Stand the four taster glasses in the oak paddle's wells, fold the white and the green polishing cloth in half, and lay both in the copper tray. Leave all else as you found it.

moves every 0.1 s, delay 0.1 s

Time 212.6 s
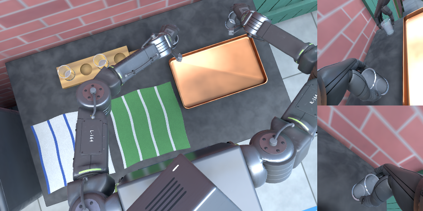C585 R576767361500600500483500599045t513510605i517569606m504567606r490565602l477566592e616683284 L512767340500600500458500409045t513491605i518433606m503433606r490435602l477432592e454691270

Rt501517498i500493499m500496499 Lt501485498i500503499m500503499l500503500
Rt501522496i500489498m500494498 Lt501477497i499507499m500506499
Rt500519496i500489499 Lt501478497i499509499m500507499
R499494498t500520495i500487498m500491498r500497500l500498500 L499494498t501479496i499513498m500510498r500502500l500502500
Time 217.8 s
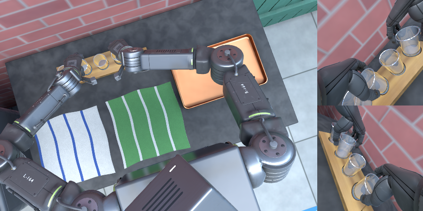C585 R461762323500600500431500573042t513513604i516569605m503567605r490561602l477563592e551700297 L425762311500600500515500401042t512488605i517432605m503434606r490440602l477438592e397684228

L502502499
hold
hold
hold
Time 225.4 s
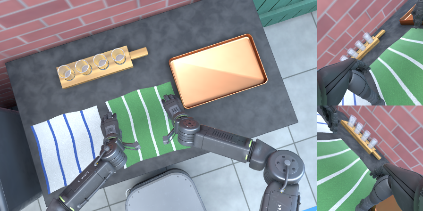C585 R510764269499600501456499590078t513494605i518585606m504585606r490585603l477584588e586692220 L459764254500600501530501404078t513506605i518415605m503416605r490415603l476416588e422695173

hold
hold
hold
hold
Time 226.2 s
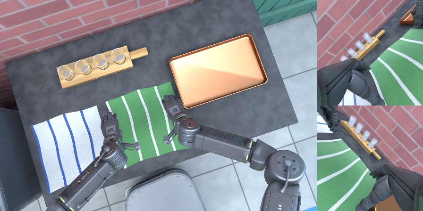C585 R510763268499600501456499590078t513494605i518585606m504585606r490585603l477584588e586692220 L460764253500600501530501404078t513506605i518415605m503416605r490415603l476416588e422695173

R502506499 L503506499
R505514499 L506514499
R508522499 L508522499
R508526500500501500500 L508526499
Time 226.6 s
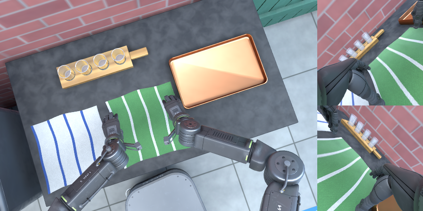C585 R511766268499600501456499590078t513494605i518585606m504585606r490585603l477584588e586692220 L461766253500600501530501404078t513506605i518415605m503416605r490415603l476416588e423696173

R506525499 L506525498501501500500
R503521499 L503521499
R501516499 L501516498
R500512499 L500511499
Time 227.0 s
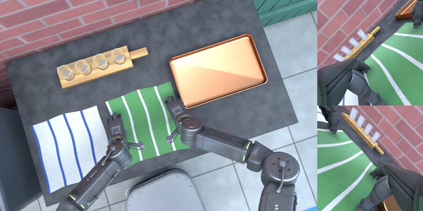C585 R513775269499600501457499590078t513494605i518585606m504585606r490585603l477584588e585696218 L463775253500600501529501404078t513506605i518415605m503416605r490415603l476416588e428700173

R500508499 L499508498
R500505499 L500505499
Rt500501501i500501500r500499500l500499500 L500503499
Rt500509502i500498501m500498500r500495500l500497501 Lm501500500
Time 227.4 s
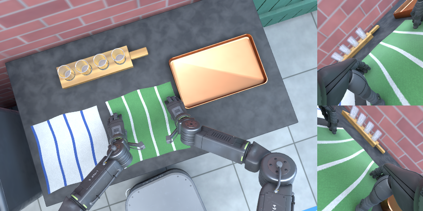C585 R513777269499600501457499590078t513494605i518585606m504585605r490585603l477584588e584697218 L463777253500600502529502404078t513506605i518415605m503416605r490415603l476416588e430702173

Rt500516502i500494501m500496500
Rt500521502i500491502m500494500
Rt501521502
Rt501517501
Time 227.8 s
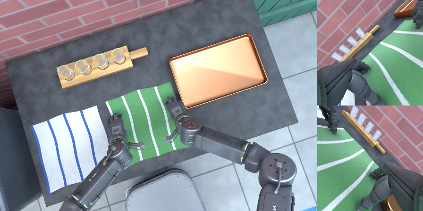C585 R513777268499600501457499590067t512500606i517579607m504581605r490581603l477578590e584697218 L463777253500600502529502404078t513506605i518415605m503415605r490415603l476416588e430702173

Rt501510500i500499500r500498500l499502499 Lt499499500m501500501
Rt501505500i500502499m500501500l499501500
Rt501502500i500503499m500502500
Rt501504500i500501499m500501500r500499500 Lt500497500i500502500m501503501r500501500l500502501
R500504500t501516500i500496500m500497500 L499504499t500491500i500508500m500509500r500507500l501507503
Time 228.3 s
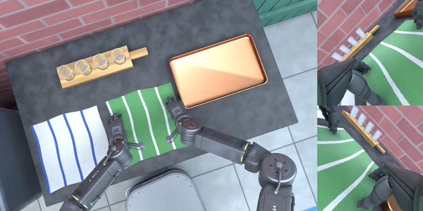C585 R513777268499600501457499590064t512502606i517578607m504580605r490579603l476579590e584697218 L463777253500600502529502404078t513506604i518415605m503415605r490415603l476416588e430702173

Rt502529498i500489501m500493500 L499504499499500500500t500487500i500511500m500512500r500511500l501510504
Rt502532497i500488500m500492500 Lt500487500i500511500r500511500l501509503
Rt502531496i500488500r500499500l500499500 L500505499t500498501i500511500m500500501r500511500l500510501
R500505500t503525494i500491498m500495499r500497500l501498501 L499505500i500511500m500497500r500511500l500512500
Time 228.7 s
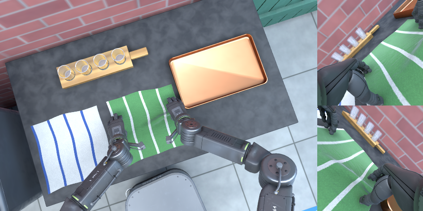C585 R513777268499600501457499590044t512515606i518569608m504573605r490578603l476579590e584697218 L463777253500600502529502404065t513500604i518426606m503419605r490426603l477426592e431702173

Rt503524490i500483494m500486498r500493500l501494501 Li500511500r500511500l500511500
Rt502513493r500488500l500489501 Li500511500r500505499l500505500
Ri500482494m500488498r500486500l500487501 L500504498500500500500t500494501i500502500m500502501r500495499l500493500
Rt500502500i499485496m500490499r500485500l500486500 L500504497t501480501i500508499m500507500
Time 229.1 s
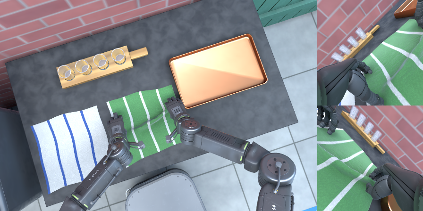C585 R513777269499600502457498590006t515542597i518561605m504560604r490569603l477570592e583698218 L463777254500600502529502404066t512503605i518431606m503418605r490436602l477437592e431702173

R501503497t499494504i499491499m500494500r500487500l500488500 Lt502466498i500514498m500511500
R501503498t498491505i500497500m500497501r500491500l500491500 L499504497t502463496i500516497m501512499
R501504498t498490505i500499501r500493499l500494500 Lt503463495i499512497m501511499r500502500l500501500
R500505499t499492503m500499501l500496500 L497504501t503465493i499508498m500509499r500505500l500505500
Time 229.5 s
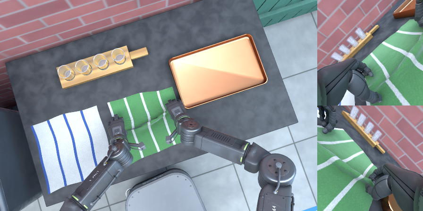C585 R513777268499600502457498590005t514537600i517555604m504554604r490555603l477556592e583698218 L463777252500600501529501404044t511493605i518444603m503428605r490430602l477429592e430702173

Rt499494502i500499501r500497500l500497500 Lt504467491i500510498m500511499r500510500l500509500
R500506499t499486502i500505501m500507501r500508500l500507500 Lt503473490i500512498m500513499r500514500l500513500
R500500500500500500500t499485503i500508502m499509502 L500500500500500500500t502486494i500511498m500513499r500513500l500512500
Rt499484503i501510502m499510502 Li499512497m500511499r500510500l500510500
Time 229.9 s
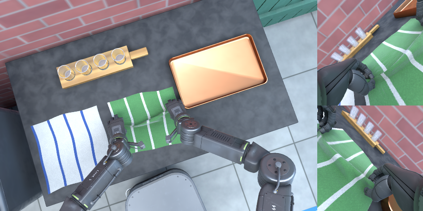C585 R513777269499600502457498590011t513530602i517553604m504554604r490555602l477557592e583698218 L463777254500600501529501404006t514463599i517451603m504438604r490441602l477440592e431702173

Rt499484502i501511502m499509502l500503500 Lt501489495i499513496m500511498r500507500l500507500
Rt499485501i501508501m500506501 Lt502487494i499515495m500507499r500506500l500506500
Rt499486501 Lt502486493i500516494m500506499r500506500l500505500
Rt500488501i500503500 Li501517494r500505500l500505500
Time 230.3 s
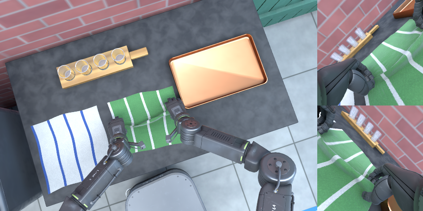C585 R513777269498600502457498590030t513520604i518562606m503562605r490560602l477561592e584698218 L463777253500600501529501404000t513464600i515452604m504450603r489451602l477449592e430702173

Rt500496501i500498500m500499500r500498500l500498500 Lt502492497i502513496m500502500r500504500l500504500
R500502498t500503501i500493500m500495500r500495500l500495500 Lr500503500l500503500
Rt500504500 L499502498t501493498i500512496m500502500r500503500l500503500
Rt500505500i500492499m500494499r500495500l500495500
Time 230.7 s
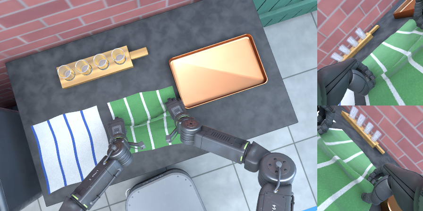C585 R513777269499600502457498590029t512519605i518560606m503561606r490557602l476558592e583698218 L463777253500600501529501404000t514465601i518454605m503450603r489456602l476454592e430702173

R500503499t500506500i500492500m500494500r500495500l500494500 Lt500493498i499511496
Ri500493500m500494500r500495500l500494500 L499503499500500500500m500503500r500502500l501501500
R500503500501500500500t500506500i500494500m500495500r500495500l500494500
R500503500t501501499i500492499m500494499r500495500l501494500 Li498511497l500501500
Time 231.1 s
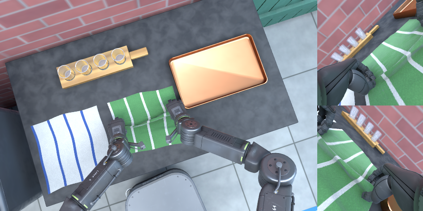C585 R513777269499600502457498590020t512520605i518552606m503554606r490551602l476552592e583698218 L463777253500600501529501404000t514466602i519455605m503451604r489458602l477456592e430702173

Ri500493499m500494500r500495500l501494500 Ll500501500
Ri500494499r500495500l500494500 Lm500502499r500501500l500501500
Ri500495500m500495500r500495500l500494500 Lt501491497i498510496m500503499l500502500
Rt500502500i500496500m500495500r500495500l500494500 L498503498i499510496r500502500
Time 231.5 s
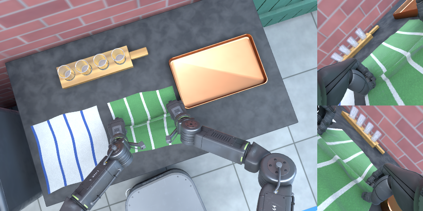C585 R513777269499600502457497590014t512519604i518544605m503548606r490545602l477545592e583698218 L463777253500600502529501404000t513467602i518456606m503452604r489459602l477457592e431702173

Ri499495499m500494500r500495500 Lr500501500
Rm500494499r500495500
Rt500508499m500498499
Rt501514497i500496498m501497498 Lt501490497
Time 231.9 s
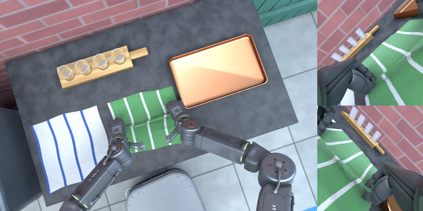C585 R513777269498600503457497590010t512519605i517539604m503545606r489540602l477540592e583698218 L463777253500600502529501404000t513467602i519457606m503453604r489460602l477459592e430702173

Rt502519495i499493497m501496497
Rt502519495m500496498
R499502500 Li498511496r500501500
Rm500498500
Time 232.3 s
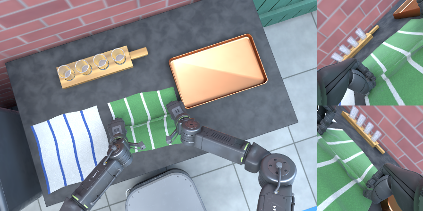C585 R513777269499600502457497590001t513525604i516537604m503541603r490538602l477540592e584698218 L463777253500600502529501404000t513466603i519456606m503453604r489460602l477459592e430702173

Rt502516496i500493497 Ll500501500
Rm500498500 Lt501489496i498511495m500504499r500501500
R499498500 L498499498
R499494500t502516495m500497499 L498495498l500501500
R499487500t502516495 L499488499
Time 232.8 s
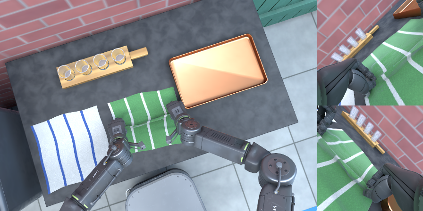C585 R513777269499600502457497590000t513526604i516538604m503540604r490538602l477540592e584698218 L463777253500600501529501404000t514466603i520456606m503453605r489461602l476459592e430702173

R500479499 L500480498m501503499
R500475498 L500476498
R500476498 L500477498
R500484498 L499484499
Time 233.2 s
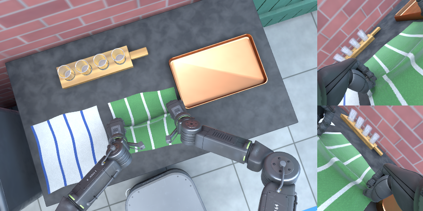C585 R513772269499600502457497590000t513526604i516538604m503539604r490538602l477540592e586695219 L463772253500600501529501404000t512465602i520457605m504456604r489461602l476460592e427700173

R500492499 L499492499
hold
hold
hold
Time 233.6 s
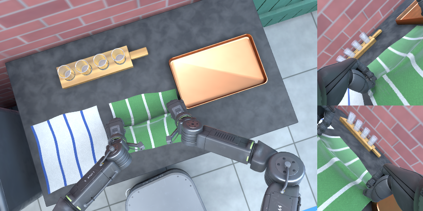C585 R513768269499600502457497590000t513526604i516538604m503539604r490538602l477540592e587693219 L463768253500600501529501404000t512464602i520457605m504456604r489461602l476460592e426699173

R501492493 L501492493501500500500
R503484487 L503484486502500501500
R506473478 L506473478504500501500e480492493
R508465472 L508465471505500502500
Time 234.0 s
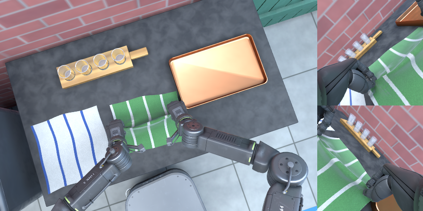C585 R513765267498600502457497590000t513526604i516538604m503539604r490538602l477540592e589693219 L463765251500600502529502404000t512464602i520457605m504456604r489461602l476460592e424698172

R509460468499500499500 L509460467505500501500
R509459466 L510458465505500502500
R509458466498500499500 L510458465504500501500
R509461467 L509461466504500502500e485490494
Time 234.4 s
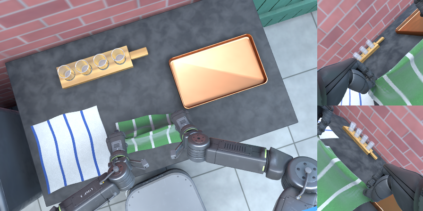C585 R516752257499600502457498590000t513526604i516538604m503539604r490538602l477540592e596687217 L467752241498600509529509405000t512464602i520457605m504456604r489461602l476460592e416695169

R507472474 L507472474503500501500e489490497
R504488484499500499500 L504487484502500501500e495493500
R499510501 L500510500499500500500e502500502
R495527516 L495527516498500499500e509506504
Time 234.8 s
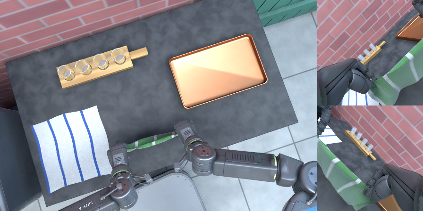C585 R519743249499600501457499590000t513526604i516538604m503539604r490538602l477540592e602682215 L469744233496599512528513405000t512464602i520457605m504456604r489461602l476460592e412693167

R492537527 L491537528496500499500e514508507
R490539532 L489539533495500499500e518508509
R489538534500500500500 L488538535495500499500e522507512
R489536536 L488536536496500498500e525507513
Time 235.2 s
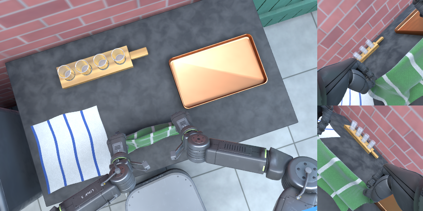C585 R516756258500600500457500590000t513526604i516538604m503539604r490538602l477540592e597687217 L466756242497600507529508405000t512464602i520457605m504456604r489461602l476460592e416695169

R489536536 L488536537496500498500e529507515
R489535536 L488535537e534508516
R490532532 L489532533498500499500
R491527528 L491527528498500499500
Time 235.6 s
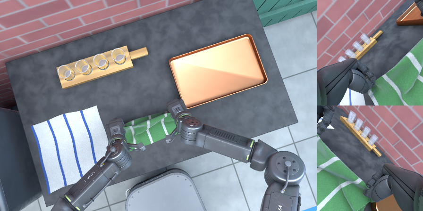C585 R512768271500600499457501590000t513526604i516538604m503539604r490538602l477540592e587693220 L462768255499600502529502404000t512464602i520457605m504456604r489461602l476460592e425697174

R493520521 L493521521
R494514515 L495515515
L496508508
R498503503
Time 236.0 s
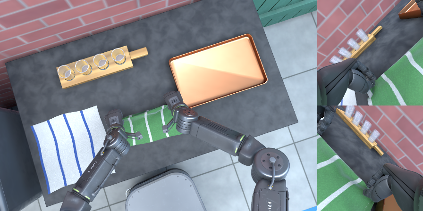C585 R510775278500600500457500590000t513526604i516538604m503539604r490538602l477540592e578696221 L460775262500600500529500404000t512464602i520458605m504456604r489461602l476460592e435699178

hold
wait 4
R500500499
hold
hold
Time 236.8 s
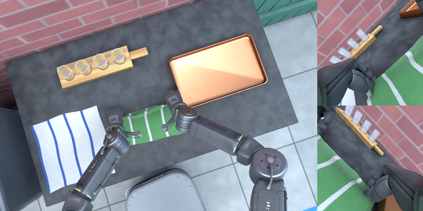C585 R510776279500600500457500590000t513526604i516538604m503539604r490538602l477540592e577697221 L460776263500600501529501404000t512464602i520458605m504456604r489461602l476460592e437699178

hold
Rt501512497i501497499m500502501r499504501l498504501 Lt502496499i497506498m500497501r499496501l499497501
Rt500495502i502516504m500520504r498518504l495515503 Lt501514504i499489503m499482504r498482504l495483503
Rt500475502i502535504m500538503r497538502l498537499 Lt501534504i500468503m500471503r499462502l497466500
Rt500467500i500543501m500538501r499537500l501538495 Lt502537502i500461500m500468501r501460499l502463496
Rt500472498r501529497l504529493 Lt500530499i499472499m500479499r501475497l504472493
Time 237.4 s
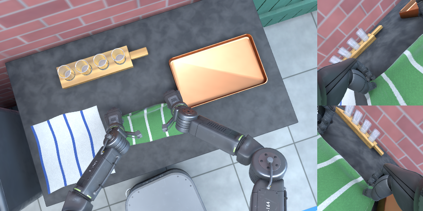C585 R510776279500600500457500590019t513522606i518551608m503556608r487555606l472555595e577697221 L460776263500600500529501404019t512476606i519447608m503441608r487445606l472445595e437699178

Ri499518497m500514498r503514497l503513495 Li498484497m500485498r502490498
Rm500507498r502507498l502506497 Lr501494498l502493497
Rl501504498
R500498499i500503499 L500498498i500497499
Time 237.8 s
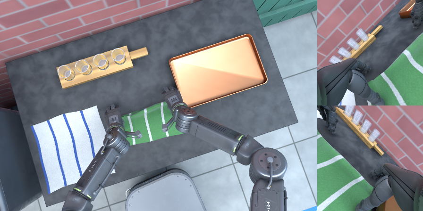C585 R510776279500600500457500590076t513494604i518582607m503583606r489584603l476582589e577697221 L460776263500600501529501404075t512505605i518418607m503417606r489419603l476419589e437699178

hold
R500494499 L500493498
R500487498 L499487498
R495478496 L494478496
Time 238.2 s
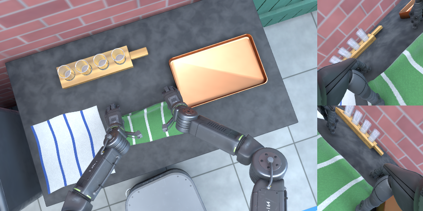C585 R510775279500600500457500590077t513494604i517582606m503585605r489585602l477584588e577697221 L460775263500600501529501404076t512505605i518419607m503415606r489415602l477416588e437699178

R486469491 L486469491500499500500
R471470483 L470470484500498500500e458485489
R455478475 L454480475500497500500e451487480
R443490469 L442491469500497500500e449490473
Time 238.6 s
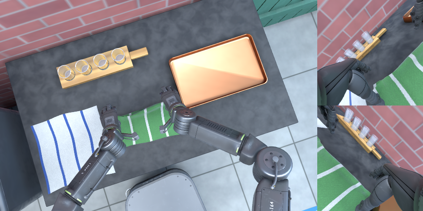C585 R506767277500600500458500591077t513494604i517582606m503585605r489585602l477584588e579694223 L456767261500600501530501404076t512506605i518419607m503415606r489415602l477416588e427696176

R437496466 L437497466500496500500e451493467
R436499465 L436499466500496500500e455493465
R437499464501499501500 L436499466500496500500e459492464
R437499464 L437499466500496500500e463491463
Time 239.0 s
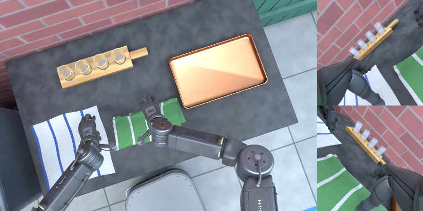C585 R486765266500600500457500590077t513494604i517582606m503585605r489585602l477584588e566698224 L436765251499600501534501406076t512506605i518418606m503415606r489415602l477416588e410693166

R437499465 L437499465500496500500e467490463
R437499465e441504494 L437499466500496500500e471489464
R437499465e437493496 L436500466500496500500e474488464
R438499465e435484497 L437500467499496500500
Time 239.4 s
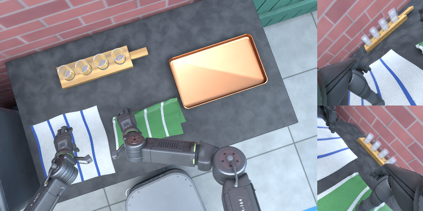C585 R465765255499600501457499590077t513494604i517582606m503585605r489585602l477584588e549702222 L415764239499600502538502407076t512506605i518418606m503415606r489415602l477416588e398689153

R441499467e435482492 L440499468500496500500
R449498471e442483489 L448499471500497500500
R460498478e454487487 L460499477500497500500
R475498485 L474499485
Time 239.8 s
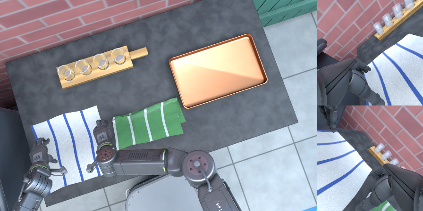C585 R444765244500600501457499590077t513494604i517582606m503585605r489585602l477584588e527697220 L394765229500600501542501409076t512506605i518418606m503415606r489415602l477416588e390685141

R488498492
R497499497 L496499497
hold
hold
